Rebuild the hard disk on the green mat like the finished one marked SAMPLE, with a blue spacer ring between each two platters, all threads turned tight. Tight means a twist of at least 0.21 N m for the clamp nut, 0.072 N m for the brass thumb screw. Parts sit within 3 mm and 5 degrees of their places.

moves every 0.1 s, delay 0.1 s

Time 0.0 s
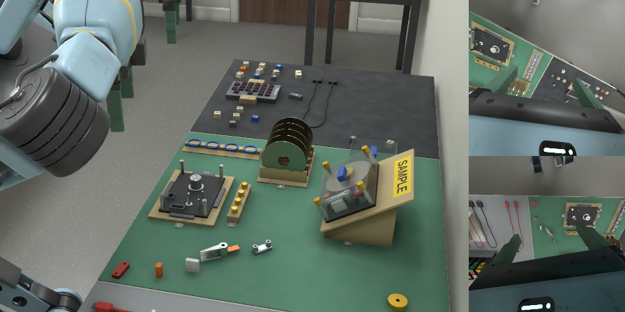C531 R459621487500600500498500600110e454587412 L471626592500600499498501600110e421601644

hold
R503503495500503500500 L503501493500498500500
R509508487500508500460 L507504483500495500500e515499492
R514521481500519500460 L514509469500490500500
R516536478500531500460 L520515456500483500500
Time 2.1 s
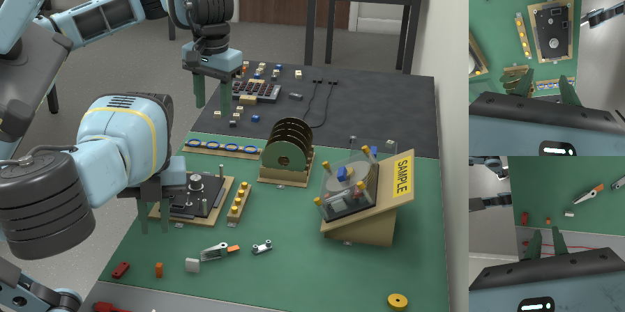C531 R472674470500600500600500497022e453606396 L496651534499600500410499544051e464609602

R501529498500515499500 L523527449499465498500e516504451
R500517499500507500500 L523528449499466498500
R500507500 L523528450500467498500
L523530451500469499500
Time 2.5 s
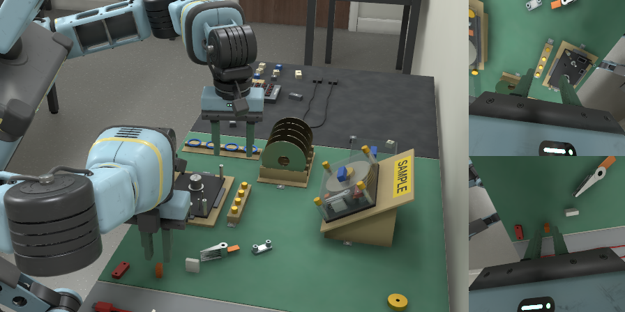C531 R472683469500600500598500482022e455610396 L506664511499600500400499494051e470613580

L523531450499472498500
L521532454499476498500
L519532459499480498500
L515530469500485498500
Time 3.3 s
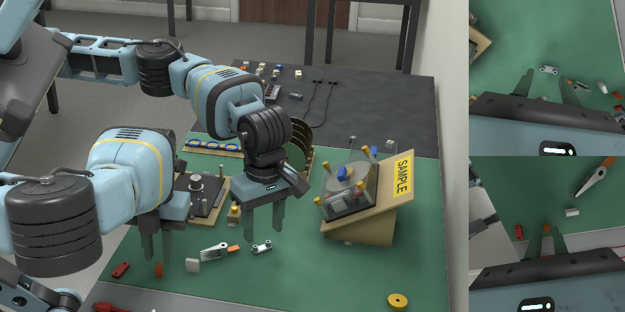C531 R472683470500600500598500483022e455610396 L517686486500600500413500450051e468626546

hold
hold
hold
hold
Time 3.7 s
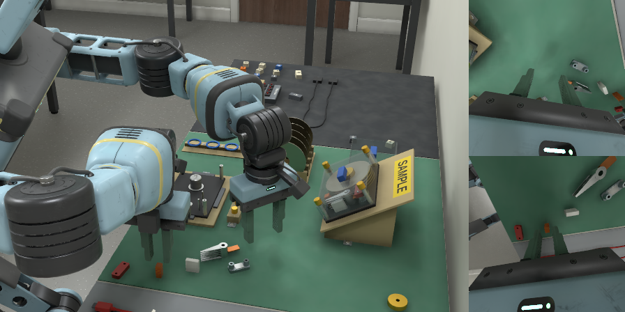C531 R472683469500600500598500483022e455610396 L517686486500600500413500450051e468626546

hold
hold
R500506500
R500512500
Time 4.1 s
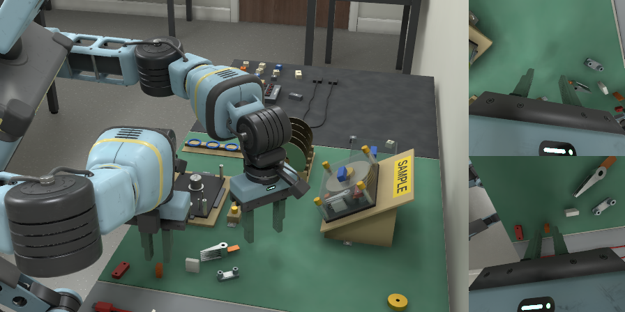C531 R472684469500600500598500483022e455611396 L517686486500600500413500450051e468626546

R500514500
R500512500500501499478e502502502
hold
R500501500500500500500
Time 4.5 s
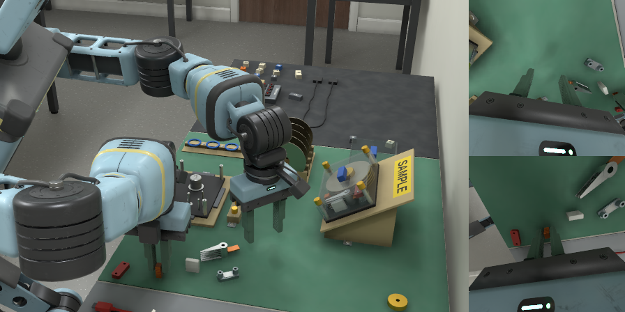C531 R472689469501600500598499482009e456612397 L517686486500600500413500450051e468626546

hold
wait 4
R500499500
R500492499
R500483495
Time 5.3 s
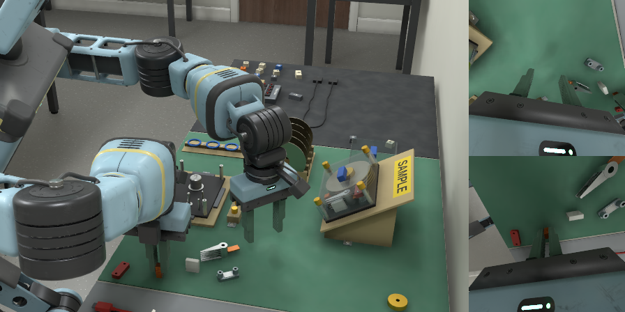C531 R472688469501600500598499482009e456611396 L517686486500600500413500450051e468626546

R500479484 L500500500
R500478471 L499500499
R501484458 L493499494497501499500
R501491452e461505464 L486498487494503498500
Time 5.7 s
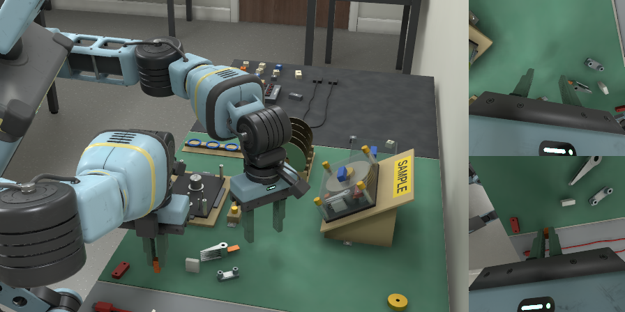C531 R472679460501600501598499482009e445611385 L516686486501600499413500450051e469626548

R500496457e466506473 L479496481489507496500
R500498465 L472494476485510494500
R500499473 L471495476484509493500
R500500480 L475499477486508494500
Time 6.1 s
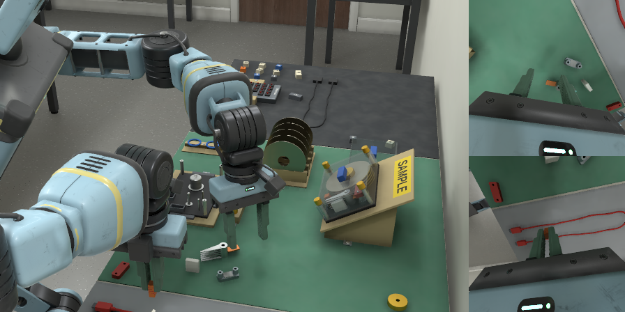C531 R473678442501600501598499482009e432614375 L506683477508598481408499460051e471625559

R501501488 L483506482490506496500
R501500495 L493511488495503498500
R500500499 L499510494498501499500
L500505498499501500500
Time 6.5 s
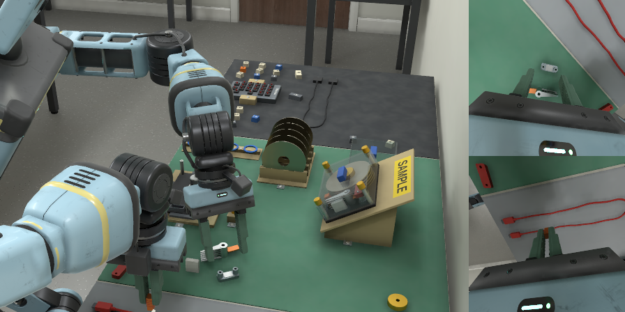C531 R473678438501600500598499482009e430615374 L500686470512594468406500467051e471629561

hold
hold
L500501499
L500506497
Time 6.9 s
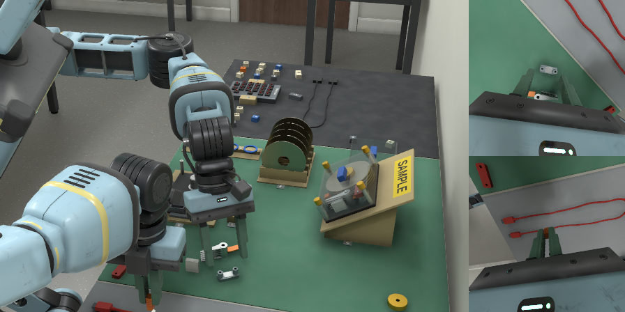C531 R473678438501600500598499482009e430615374 L500686469511594467406500467051e471629561

L499511495500499500500
L500512495
L501510496
L500506498
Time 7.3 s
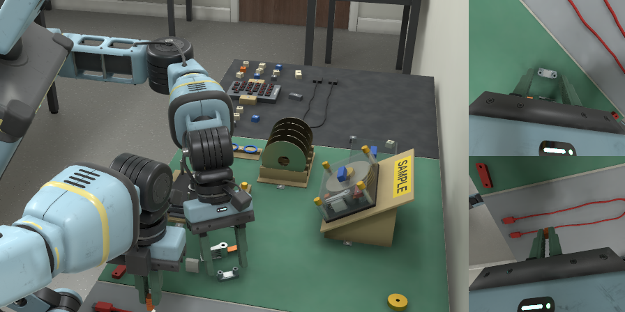C531 R473678438501600500598499482009e430615374 L500691467512594468406500466051e471632559

hold
hold
L501500500500500500460
L501500500500500500460
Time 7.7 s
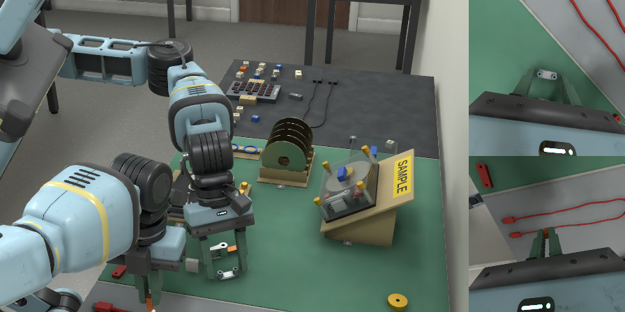C531 R473678438501600500598499482009e430615374 L500692467512594468406500466050e471632559

L500500500500500500460
L499500500500500500462
hold
hold
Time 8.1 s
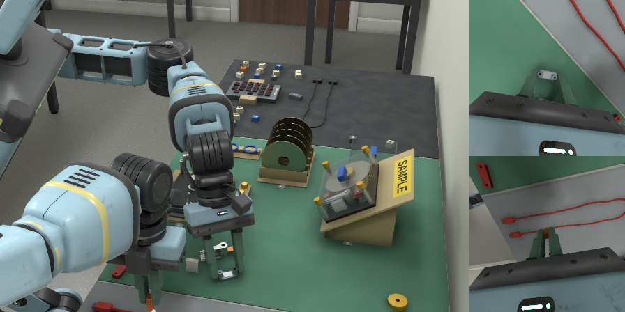C531 R473678438501600500598499482009e430615374 L500692467512594467406500466037e471632559

hold
L500489503500498501500
L498477509500494501500
L493470526501484501500
L488470543503475501500
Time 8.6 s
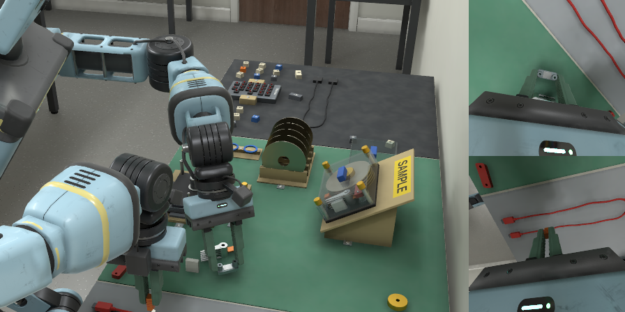C531 R473678438501600500598499482009e430615374 L500685470513594469409499460037e472626564

L485473554502468501500
L484479559501463501500
L483486561501462500500
L483493561500464499500
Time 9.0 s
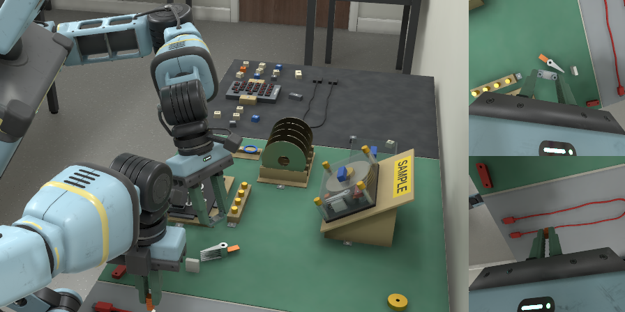C531 R473678438501600500598499482009e430615374 L493674494525595480439499421037e470616584

L485502554500470498500
L488510543500479498500
L493517526500487499500
L497518511500494500500
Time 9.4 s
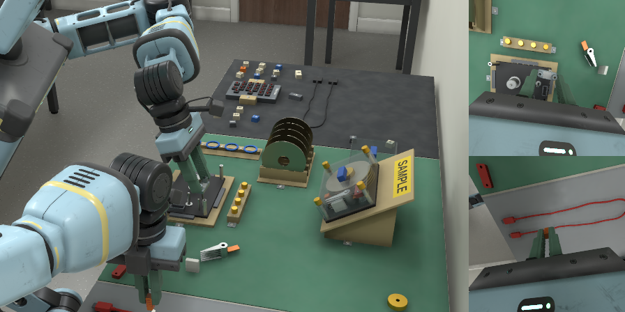C531 R473678438501600500598499482009e430615374 L487676515533594491474499403037e467616597

L499512503500498500500
hold
L500500500
hold
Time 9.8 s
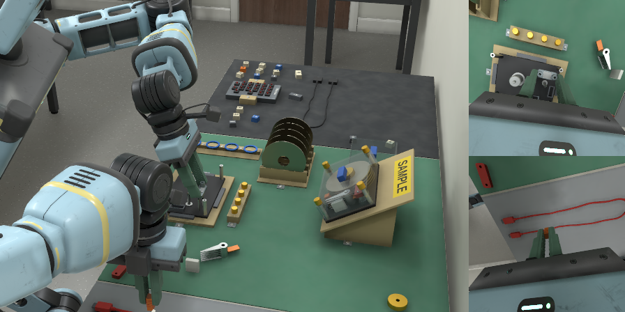C531 R473678438501600500598499482009e430615374 L486680516533594492478499403037e467618598

hold
L500500499
L500500498
L500500498
hold
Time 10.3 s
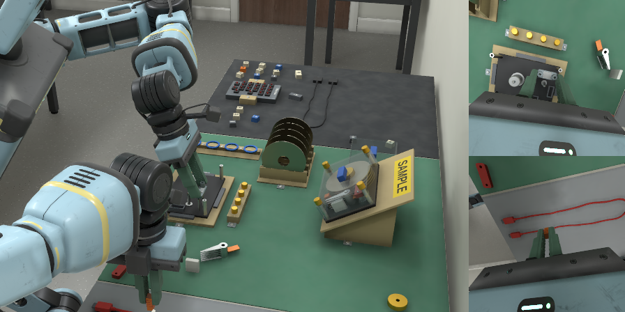C531 R473678438501600500598499482009e430615374 L486680516533594492477499403037e468618597

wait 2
L500501500
L500502500
L500504500
L500505500
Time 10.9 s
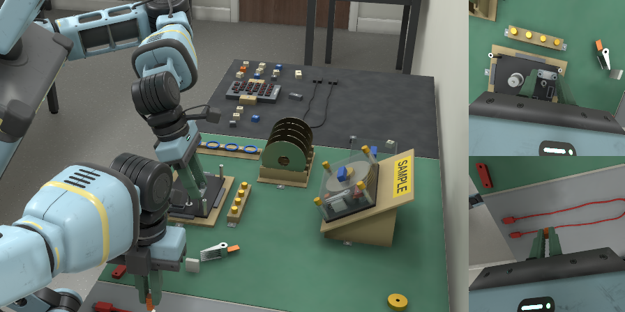C531 R473678438501600500598499482009e430615374 L486681516533594492477499403037e468618597

L499505500
L500505500
L500505500
L500505500
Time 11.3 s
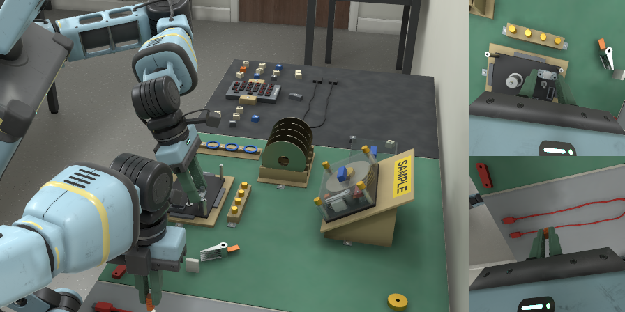C531 R473678438501600500598499482009e430615374 L486683516533594492477499403037e468620597

L500505500
L500505500
L500505500
L500505500
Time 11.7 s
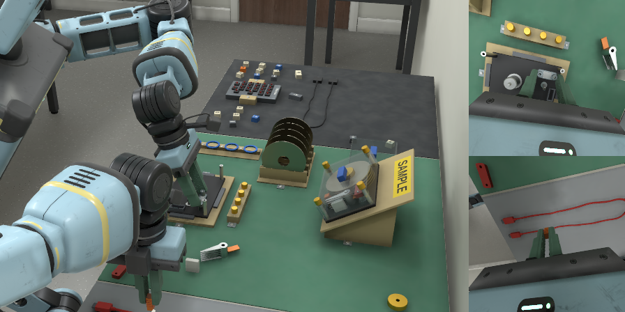C531 R473678438501600500598499482009e430615374 L486686516533594492477499403037e468621597

L500505500
L500504500
L500504500
L500504500
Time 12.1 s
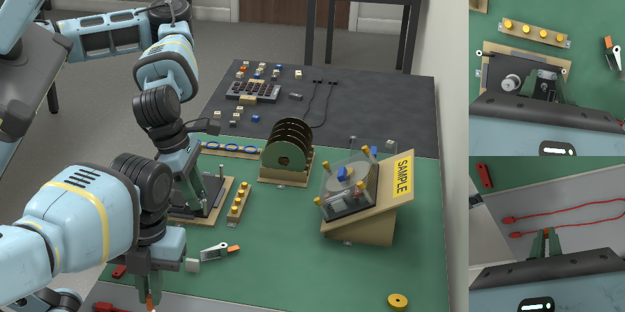C531 R473678438501600500598499482009e430615374 L486688516533594492477499403037e468623596

L500503500
hold
hold
L500500500
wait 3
L500500500500500500510
L500500500500500500507
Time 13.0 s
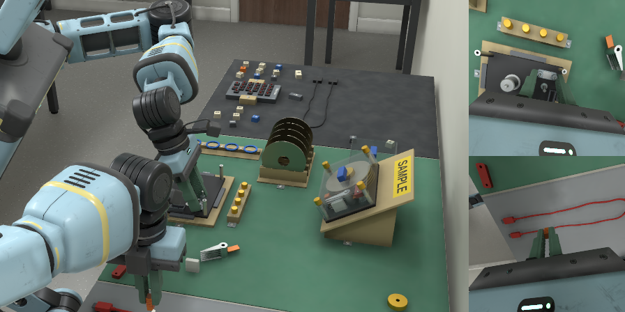C531 R473678438501600500598499482009e430615374 L486688516533594492477499403037e468623596

hold
hold
R500500504
R500499515
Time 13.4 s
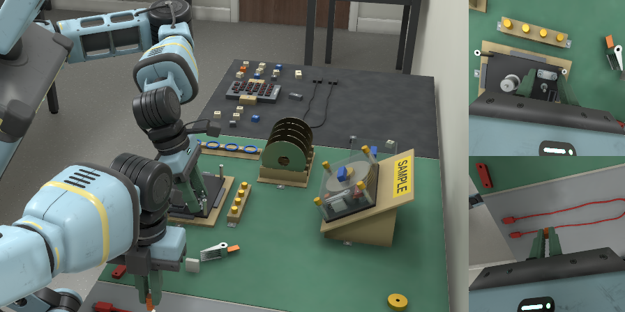C531 R473678438501600500598499482009e430615374 L486688516533594492477499403044e468623596

R500497530 L500497500
R501495545 L500489500
R501493555500501500500e542481537 L500481503
R500492561e543479545 L500476508
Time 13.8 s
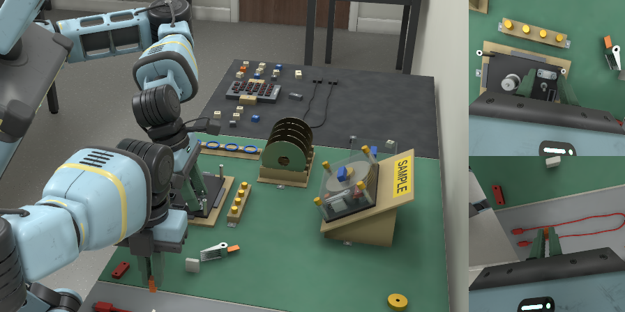C531 R473676453501600500598499482009e445609386 L486685516533594492477499403044e468620597

R500492561501501500500e539482549 L500477520
R500492561501501500500e535485552 L500482539
R500492562501501499500e531488555 L500489555499499500500
R500494562e527492557 L499494561
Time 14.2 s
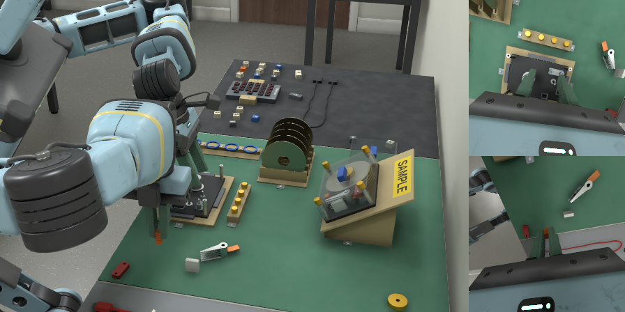C531 R472673481501600500598499480009e461602409 L486676528533594492478499403044e460617613

R500495561500501500500e522492559 L499497561
R501497561501502500500 L499500561
R501500560 L499502563
R500503555 L499503563e448510543
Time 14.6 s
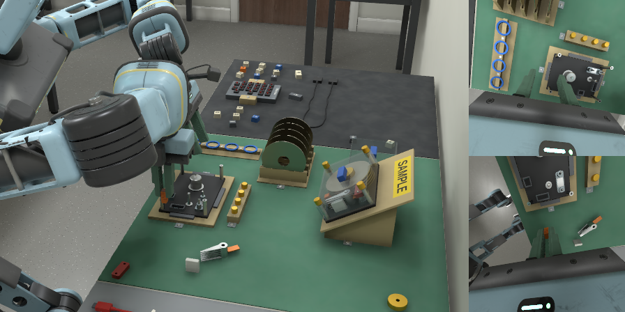C531 R472671508501600500598499478009e469600435 L486675556534594491478499402044e441620637

R500509545500501500500 L499504562e447509536
R500518529 L500504562e447510530
R501523514 L500504560e449511524
R501523504 L500504556e454510518
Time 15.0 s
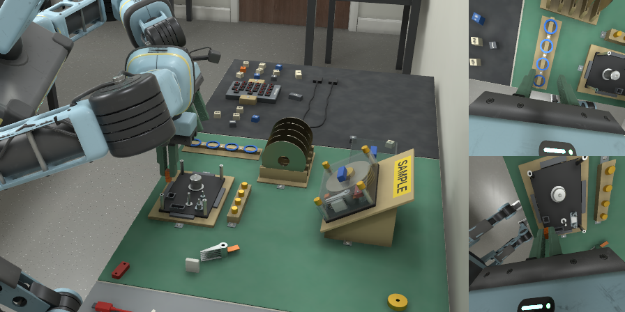C531 R472676525500600500597500477009e471605450 L486676584534594492478500402044e417625651

R500518501 L500503548
R500509500 L500502535
R500502499 L500502522
L500501509
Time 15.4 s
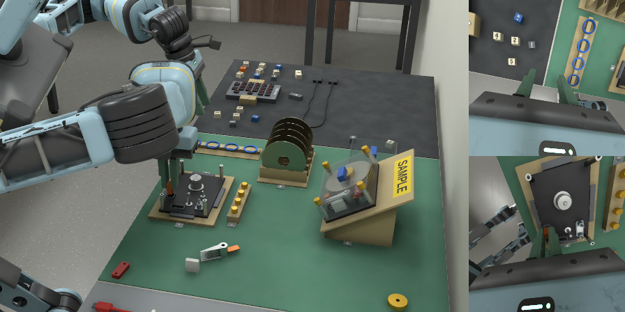C531 R472683526501600500597499477009e471607451 L485678603535594493478500402044e404627654

L500500502
hold
hold
R500501500
R501502500
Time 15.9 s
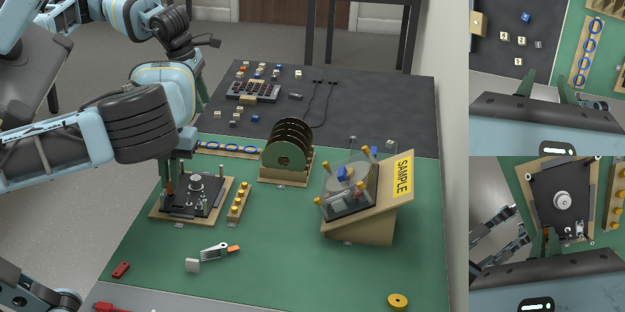C531 R472683525501600501597499477009e471607451 L485678605534594493479501402044e404628654

R501502500
R501503500
R500504500
R500504500
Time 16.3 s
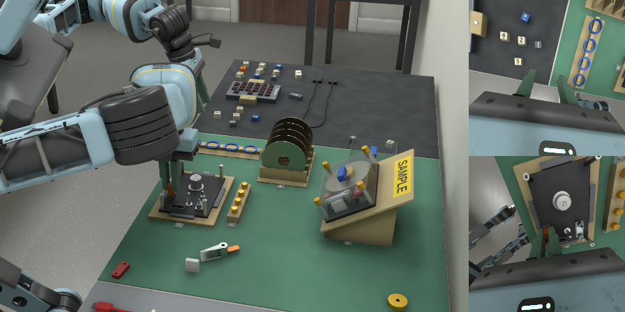C531 R472684525501600501597500477009e472608451 L485678605534594493479501402044e404627654

R500504500
R500504500
R500503500
R500502500
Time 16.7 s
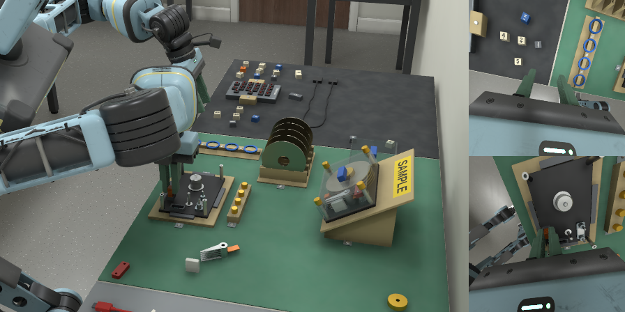C531 R472685525501600501597499477009e472609451 L485678605534594493479501402044e404627654

hold
hold
R500501500500500500510
R500501500500500500506
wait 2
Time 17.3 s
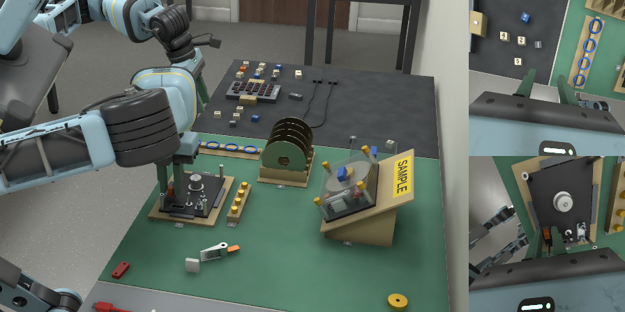C531 R472686525501600501597499477015e472609451 L485678605534594493479501402044e404628654

L500500496500500501500
L502499485500499501500
R500497500 L504499471499498502500
R500488499 L505498456499496503500
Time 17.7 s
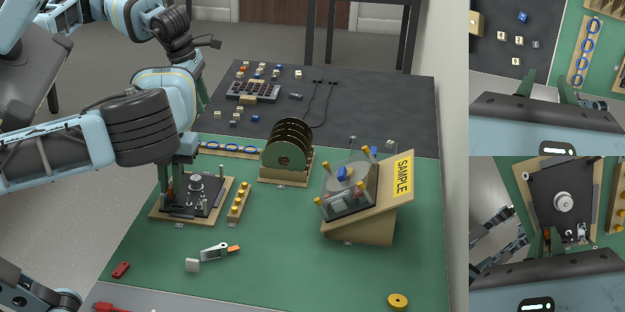C531 R472686526501600500597499477015e472609451 L486678600533594493480500402044e410627653

R500481495 L506498446499494504484e552488481
R501479483 L507498441499492504500e557486474
R501481468 L507497440499491505500
R500487453 L506498440499491506500
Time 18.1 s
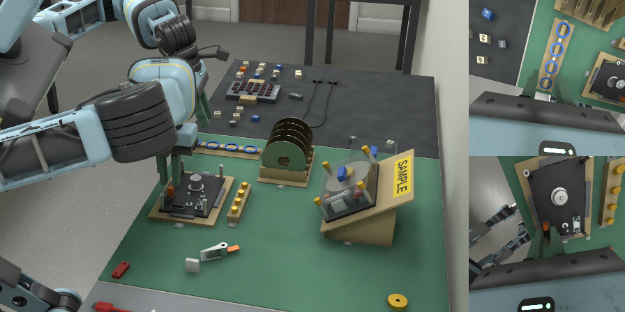C531 R472678520501600501597499477015e471603442 L489677576528596494489497401028e434622642

R500492444e489493445 L506498440499491506500e550488455
R501496441e485496443 L506498440498490506500e546487450
R501499440e481499442 L507497440499489506500
R500501440 L507498440499489506500
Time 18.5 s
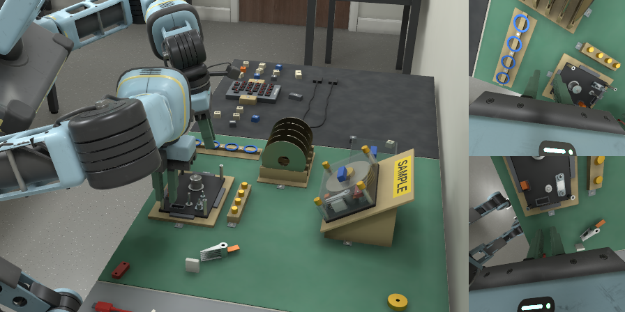C531 R473674496501600501597499477015e464602417 L492676549519598495505494400028e455617621

R500503440 L506500440499489506500
R500503440 L506500440500489505500
R500503440e465511450 L506500439500490505500
R501504440e461511453 L506502439500490505500
